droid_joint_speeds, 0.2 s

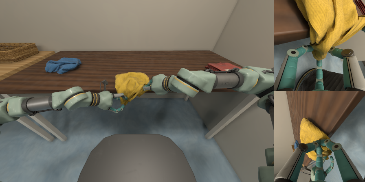R joints 101 41 -89 136 -154 84 80, 508 -64 831, 71 39 -59, -68 17 -71, 1, tips 0 -3 146, 6 6 148, -12 7 144. L joints 82 56 -86 134 -137 49 1, 474 84 745, 48 -66 -58, 2 -65 76, 39, tips 0 27 147, 23 -13 147, -25 -15 147. Torso joints 88. Base. Head 0 40. Camera 109 0 1132, 76 0 -65, 0 -100 0

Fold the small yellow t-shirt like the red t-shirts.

[0.00, 0.00, 0.00, 0.00, 0.00, 0.00, 0.00, 0.69, 0.000, 0.000, 0.000, 0.000, 0.000, 0.000, 0.000, 0.000, 0.000, 0.00, 0.00, 0.00, -0.02, 0.01, -0.01, -0.01, 0.79, 0.000, -0.016, 0.000, -0.014, 0.008, 0.000, 0.011, 0.005, 0.000, 0.000, 0.000, 0.000, 0.00, 0.00, 0.00]
